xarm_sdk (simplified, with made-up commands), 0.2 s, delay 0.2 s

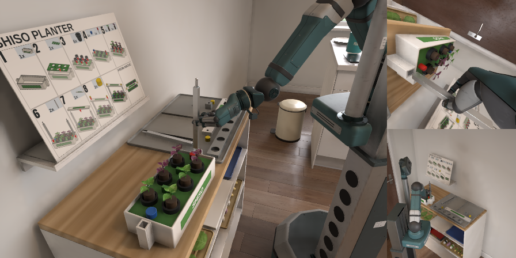R -13 674 1055, 47 83 -30, -87 48 -5, 4, tips 15 32 125, 16 59 126, 7 44 65. Base. Camera -717 774 1438, 86 -10 -51, -14 -99 -4
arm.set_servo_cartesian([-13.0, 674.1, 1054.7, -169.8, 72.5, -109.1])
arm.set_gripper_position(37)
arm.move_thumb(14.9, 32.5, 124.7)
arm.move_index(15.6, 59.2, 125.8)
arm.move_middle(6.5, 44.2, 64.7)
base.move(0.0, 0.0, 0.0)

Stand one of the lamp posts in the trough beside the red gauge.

arm.set_servo_cartesian([-12.8, 676.0, 1043.2, -169.8, 72.5, -109.1])
arm.set_gripper_position(0)
arm.move_thumb(16.9, 39.4, 123.1)
arm.move_index(16.5, 51.8, 123.7)
arm.move_middle(6.4, 44.3, 65.0)
